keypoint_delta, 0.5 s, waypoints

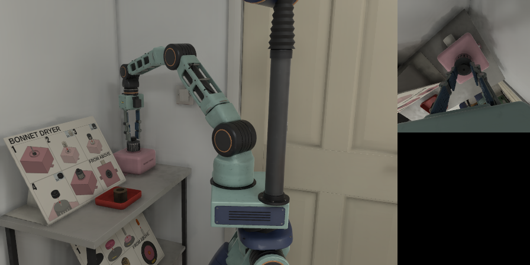R -294 366 1545, 0 100 1, 68 -1 74, 39. Base. Camera 527, 0 22 97, 100 0 0

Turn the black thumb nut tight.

R500500500560500488440500512 B500500500
